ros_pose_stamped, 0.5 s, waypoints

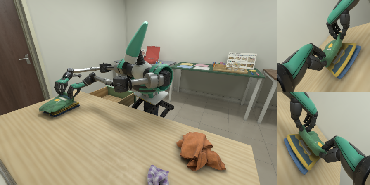R 634 -377 883, 35 24 -91, 58 70 41, 3, tips 19 40 124, 22 59 127, 4 56 126, -12 50 122, -27 51 109. L 583 -259 878, 43 -2 -90, -88 20 -43, 4, tips 15 -40 124, 21 -60 126, 4 -58 126, -12 -51 122, -28 -53 110. Base. Camera 761 777 1286, -59 -71 -38, -77 64 -1
right_pose: {position: {x: 0.6335, y: -0.3771, z: 0.8828}, orientation: {x: 0.341, y: 0.914, z: 0.177, w: 0.128}}
right_gripper: {position: 0.0027}
right_thumb: {thumb_x: 0.0190, thumb_y: 0.0400, thumb_z: 0.1241}
right_index: {index_x: 0.0222, index_y: 0.0589, index_z: 0.1267}
right_middle: {middle_x: 0.0043, middle_y: 0.0565, middle_z: 0.1256}
right_ring: {ring_x: -0.0123, ring_y: 0.0497, ring_z: 0.1216}
right_little: {little_x: -0.0273, little_y: 0.0514, little_z: 0.1093}
left_pose: {position: {x: 0.5827, y: -0.2585, z: 0.8780}, orientation: {x: -0.614, y: 0.758, z: -0.149, w: 0.163}}
left_gripper: {position: 0.0042}
left_thumb: {thumb_x: 0.0147, thumb_y: -0.0399, thumb_z: 0.1236}
left_index: {index_x: 0.0215, index_y: -0.0600, index_z: 0.1263}
left_middle: {middle_x: 0.0036, middle_y: -0.0582, middle_z: 0.1265}
left_ring: {ring_x: -0.0124, ring_y: -0.0512, ring_z: 0.1219}
left_little: {little_x: -0.0278, little_y: -0.0526, little_z: 0.1095}
base: {forward: 0.0000, left: 0.0000, turn_left: 0.000}

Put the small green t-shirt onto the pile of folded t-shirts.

right_pose: {position: {x: 0.6097, y: -0.3852, z: 0.8524}, orientation: {x: 0.342, y: 0.915, z: 0.174, w: 0.124}}
right_gripper: {position: 0.0000}
right_thumb: {thumb_x: 0.0174, thumb_y: 0.0591, thumb_z: 0.1160}
right_index: {index_x: 0.0202, index_y: 0.0436, index_z: 0.1217}
right_middle: {middle_x: 0.0043, middle_y: 0.0508, middle_z: 0.1228}
right_ring: {ring_x: -0.0123, ring_y: 0.0496, ring_z: 0.1216}
right_little: {little_x: -0.0272, little_y: 0.0517, little_z: 0.1093}
left_pose: {position: {x: 0.5592, y: -0.2662, z: 0.8473}, orientation: {x: -0.614, y: 0.758, z: -0.147, w: 0.162}}
left_gripper: {position: 0.0000}
left_thumb: {thumb_x: 0.0177, thumb_y: -0.0582, thumb_z: 0.1159}
left_index: {index_x: 0.0202, index_y: -0.0457, index_z: 0.1211}
left_middle: {middle_x: 0.0041, middle_y: -0.0504, middle_z: 0.1232}
left_ring: {ring_x: -0.0124, ring_y: -0.0507, ring_z: 0.1217}
left_little: {little_x: -0.0277, little_y: -0.0526, little_z: 0.1095}
base: {forward: -0.0001, left: 0.0000, turn_left: 0.000}
